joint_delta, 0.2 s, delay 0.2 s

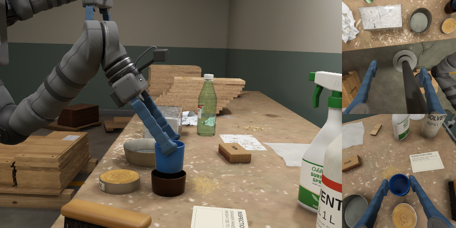R joints 28 -10 19 111 126 122 123, 616 -326 113, 58 -9 -81, -15 -99 0, 61. L joints 113 27 -94 113 -102 107 -150, 413 49 301, 0 0 -100, -36 -93 0, 124. Camera 581 -1036 309, 5 98 -19, 100 -5 3

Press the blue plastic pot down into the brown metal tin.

R467484516478553409540490
